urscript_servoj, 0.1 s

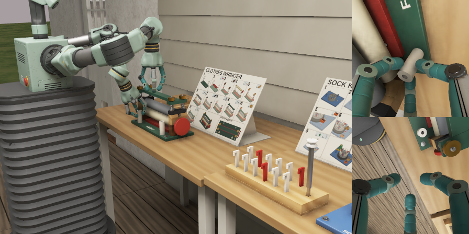R joints 131 76 -114 120 -116 123 -124, 356 -399 240, -1 0 -100, 58 -81 0, 35, tips 0 -26 146, 22 13 147, -22 12 146. L joints 104 -19 -118 100 -127 87 -69, 412 -127 65, 42 11 -90, -87 -23 -43, 21, tips 0 18 145, 18 -10 147, -16 -9 146. Torso joints 317. Base. Camera -364 -1762 566, 50 82 -28, 85 -52 -3
servoj([2.2794, 1.3233, -1.9863, 2.1021, -2.0309, 2.1425, -2.1678]) # right
rq_move(192) # right
set_thumb([0.000, -0.026, 0.146]) # right
set_index([0.022, 0.013, 0.147]) # right
set_middle([-0.022, 0.012, 0.146]) # right
servoj([1.8181, -0.3234, -2.0629, 1.7488, -2.2225, 1.5251, -1.2026]) # left
rq_move(216) # left
set_thumb([0.000, 0.018, 0.145]) # left
set_index([0.018, -0.010, 0.147]) # left
set_middle([-0.016, -0.009, 0.146]) # left
set_torso([0.317])
set_base([0.000, 0.000, 0.0000])

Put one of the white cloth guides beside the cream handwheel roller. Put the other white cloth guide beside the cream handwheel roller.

set_thumb([0.000, -0.025, 0.146]) # right
set_middle([-0.021, 0.013, 0.145]) # right
servoj([1.8181, -0.3241, -2.0638, 1.7501, -2.2243, 1.5253, -1.2001]) # left
rq_move(206) # left
set_thumb([0.000, 0.022, 0.145]) # left
set_index([0.021, -0.012, 0.146]) # left
set_middle([-0.019, -0.011, 0.145]) # left
set_base([0.000, 0.000, 0.0002])
